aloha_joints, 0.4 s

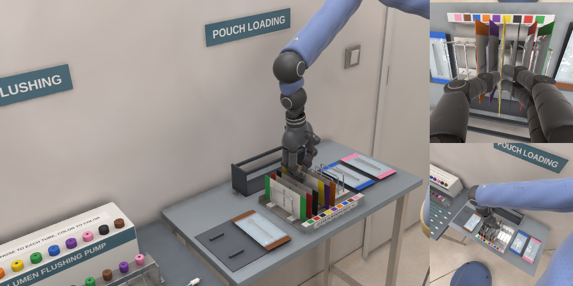R joints 101 32 -122 121 -72 -3 104, 600 -186 138, -4 -15 -99, 31 94 -16, 0, tips 0 -12 175, 15 9 177, -15 9 177. Torso joints 858. Base. Camera 21 936 859, 57 -69 -44, -79 -61 -6
[1.769, 0.557, -2.128, 2.106, -1.253, -0.050, 1.808, 0.00, 0.000, -0.012, 0.175, 0.015, 0.009, 0.177, -0.015, 0.009, 0.177, 0.858, 0.000, 0.000, 0.000]

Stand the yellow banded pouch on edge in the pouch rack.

[1.752, 0.578, -2.128, 2.102, -1.232, -0.061, 1.784, 0.00, 0.000, -0.007, 0.173, 0.015, 0.005, 0.176, -0.015, 0.005, 0.176, 0.858, 0.000, 0.000, 0.000]
